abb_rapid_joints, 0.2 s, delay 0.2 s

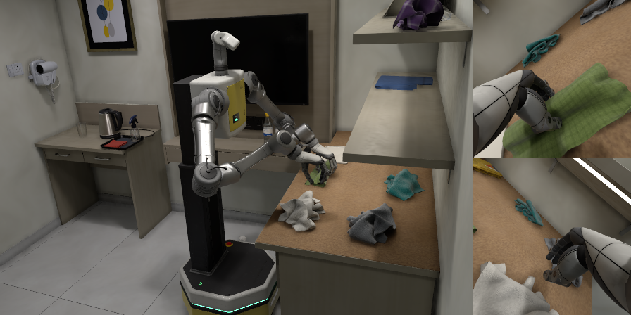R joints 21 58 -39 135 24 -67 49, 550 -226 153, 16 6 -99, 93 33 17, 22, tips 15 32 134, 25 70 135, 7 70 136, -11 70 131. L joints 19 41 -56 124 2 -80 68, 512 158 20, 3 -1 -100, -100 5 -3, 37, tips 14 -22 134, 25 -75 135, 7 -74 135, -11 -73 132. Torso joints 765. Base. Camera 884 -1787 887, -37 85 -36, 92 38 -7
T_ROB_R: MoveAbsJ [20.5,57.7,-38.9,135.1,24.2,-66.7,49.0], vmax, fine, tool0;
T_ROB_R: g_MoveTo 22.2;
T_ROB_R: Set_thumb [15.4,31.5,134.3];
T_ROB_R: Set_index [25.1,70.0,135.5];
T_ROB_R: Set_middle [6.7,69.7,135.6];
T_ROB_R: Set_ring [-11.2,70.2,131.4];
T_ROB_L: MoveAbsJ [19.2,40.8,-56.3,124.4,2.3,-80.2,67.7], vmax, fine, tool0;
T_ROB_L: g_MoveTo 36.6;
T_ROB_L: Set_thumb [13.8,-21.8,134.3];
T_ROB_L: Set_index [24.8,-74.7,135.4];
T_ROB_L: Set_middle [6.8,-74.4,135.2];
T_ROB_L: Set_ring [-11.2,-73.1,131.9];
Set_torso [765.3];
Set_base [0.0,0.0,0.0];

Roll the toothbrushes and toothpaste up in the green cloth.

T_ROB_R: g_MoveTo 22.0;
T_ROB_R: Set_thumb [15.4,32.1,134.1];
T_ROB_R: Set_index [24.9,70.8,135.5];
T_ROB_R: Set_middle [6.7,70.4,135.5];
T_ROB_L: MoveAbsJ [18.9,40.8,-56.4,124.6,1.9,-80.2,67.8], vmax, fine, tool0;
T_ROB_L: g_MoveTo 21.8;
T_ROB_L: Set_thumb [15.5,-36.3,131.8];
T_ROB_L: Set_index [24.2,-67.7,133.9];
T_ROB_L: Set_middle [6.7,-70.9,134.1];
T_ROB_L: Set_ring [-11.2,-69.9,130.9];
